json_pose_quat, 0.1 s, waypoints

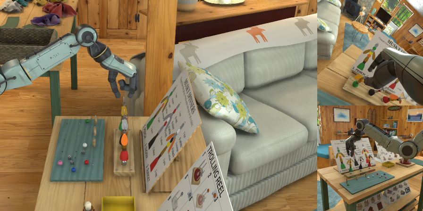R 810 -51 1070, 4 2 -100, 92 -38 3, 12, tips 19 35 149, 20 78 151, 8 52 89, -13 48 80. Camera 200 -1578 1865, 39 80 -45, 91 -42 5
{"arm": {"position": [0.810, -0.051, 1.070], "rotation": [0.006, 0.832, 0.555, 0.023], "gripper": 0.012, "thumb": [0.019, 0.035, 0.149], "index": [0.020, 0.078, 0.151], "middle": [0.008, 0.052, 0.089], "ring": [-0.013, 0.048, 0.080]}}

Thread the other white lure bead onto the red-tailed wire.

{"arm": {"position": [0.810, -0.051, 1.069], "gripper": 0.063, "thumb": [0.019, -0.005, 0.150], "index": [0.019, 0.117, 0.150], "ring": [-0.013, 0.048, 0.079]}}
